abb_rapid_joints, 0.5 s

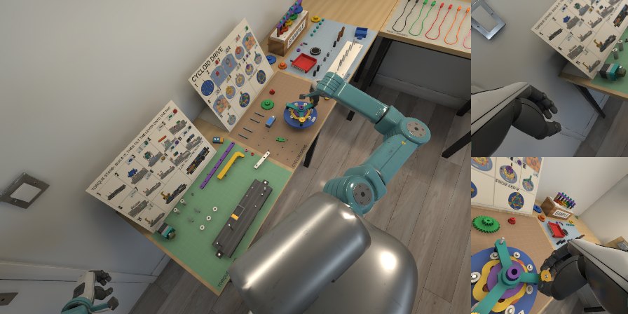R joints 131 114 -109 108 51 -80 57, 348 -663 90, 0 0 -100, 47 -88 0, 16, tips 14 28 124, 25 58 126, 6 59 125. L joints 118 67 -102 104 83 -57 23, 571 318 143, -1 0 -100, -95 30 1, 16, tips 15 -31 125, 24 -63 126, 7 -63 126. Torso joints 216. Base. Camera 156 47 916, 36 -33 -87, -83 -55 -13
T_ROB_R: MoveAbsJ [131.3,114.0,-109.3,108.0,50.8,-80.0,56.7], vmax, fine, tool0;
T_ROB_R: g_MoveTo 15.5;
T_ROB_R: Set_thumb [14.0,28.0,123.8];
T_ROB_R: Set_index [25.3,57.9,125.8];
T_ROB_R: Set_middle [6.1,59.1,124.9];
T_ROB_L: MoveAbsJ [118.1,66.6,-101.5,103.7,83.4,-57.3,22.9], vmax, fine, tool0;
T_ROB_L: g_MoveTo 16.4;
T_ROB_L: Set_thumb [15.0,-31.2,124.8];
T_ROB_L: Set_index [24.4,-62.7,126.0];
T_ROB_L: Set_middle [6.5,-62.5,125.5];
Set_torso [216.0];
Set_base [0.0,0.0,0.0];

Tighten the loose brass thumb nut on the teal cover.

T_ROB_R: MoveAbsJ [130.9,112.2,-109.8,108.2,49.1,-83.4,64.0], vmax, fine, tool0;
T_ROB_R: g_MoveTo 0.5;
T_ROB_R: Set_thumb [18.1,51.8,115.8];
T_ROB_R: Set_index [20.7,43.4,119.6];
T_ROB_R: Set_middle [5.7,48.2,119.8];
T_ROB_L: Set_thumb [15.1,-30.6,124.8];
T_ROB_L: Set_index [24.4,-62.8,125.9];
T_ROB_L: Set_middle [6.5,-62.6,125.6];
